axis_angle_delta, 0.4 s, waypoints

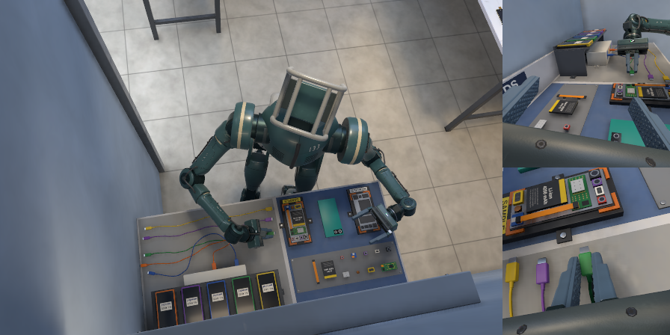R 397 -42 881, -22 70 -68, 96 30 0, 15. L 349 320 1000, 55 -83 -7, -80 -50 -35, 110. Base. Camera 690 -162 2515, -33 0 -94, -13 99 5

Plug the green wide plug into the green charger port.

right position: 2.4 -6.5 8.0; rotation: -0.02 0.01 -1.00 21.0; gripper: 0.0
left position: 0.0 0.0 0.0
